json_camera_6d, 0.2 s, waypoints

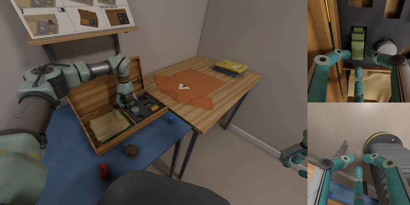R 409 180 352, 0 76 65, -70 46 -54, 23, tips 0 -20 147, 17 9 146, -17 9 146. L -156 2 721, -3 75 66, 95 22 -21, 39, tips 0 28 146, 24 -14 146, -24 -14 147. Base. Head 15 40. Camera 526, 0 -76 -65
{"right": {"position": [0.409, 0.180, 0.352], "rotation": [0.711, 0.456, -0.536, -0.704, 0.458, -0.544], "gripper": 0.023, "thumb": [0.000, -0.020, 0.147], "index": [0.017, 0.009, 0.146], "middle": [-0.017, 0.009, 0.146]}, "left": {"position": [-0.156, 0.002, 0.721], "rotation": [0.302, -0.622, 0.722, 0.953, 0.221, -0.208], "gripper": 0.039, "thumb": [0.000, 0.028, 0.146], "index": [0.024, -0.014, 0.146], "middle": [-0.024, -0.014, 0.147]}, "base": [0.000, 0.000, 0.000], "head": [0.261, 0.697]}

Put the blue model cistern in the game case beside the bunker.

{"right": {"position": [0.409, 0.180, 0.352], "rotation": [0.711, 0.456, -0.535, -0.703, 0.458, -0.544], "gripper": 0.023, "thumb": [0.000, -0.020, 0.147], "index": [0.017, 0.009, 0.146], "middle": [-0.018, 0.010, 0.146]}, "left": {"position": [-0.169, 0.006, 0.672], "rotation": [0.160, -0.645, 0.747, 0.987, 0.124, -0.105], "gripper": 0.039, "thumb": [0.000, 0.027, 0.146], "index": [0.024, -0.014, 0.146], "middle": [-0.024, -0.014, 0.147]}, "base": [0.000, 0.000, 0.000], "head": [0.260, 0.697]}
